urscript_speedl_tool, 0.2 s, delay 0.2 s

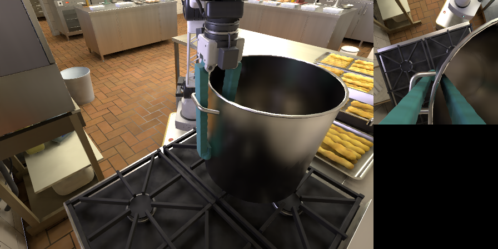R 65 418 409, 0 100 1, 96 0 29, 5. Camera 589, -1 63 78, 100 1 0

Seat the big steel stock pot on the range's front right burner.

speedl(in_tool([0.020, -0.109, -0.025, -0.04, -0.04, 0.17]), a=5)
rq_move(255)
